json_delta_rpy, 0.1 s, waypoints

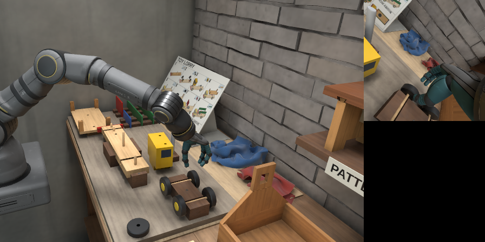R 557 -282 110, -4 1 -100, 100 -3 -4, 33, tips 13 17 104, 18 63 105, 3 62 106. Camera 147 -914 576, 45 79 -41, 88 -47 6

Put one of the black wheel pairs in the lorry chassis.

{"arm": {"position": {"x": 3.7, "y": -0.7, "z": -8.3}, "rotation": {"roll": -0.2, "pitch": -0.4, "yaw": 0.0}, "thumb": {"thumb_x": 0.2, "thumb_y": -0.5, "thumb_z": 0.1}, "index": {"index_x": -0.1, "index_y": -0.3, "index_z": 0.7}, "middle": {"middle_x": 0.0, "middle_y": -0.2, "middle_z": -0.2}}}
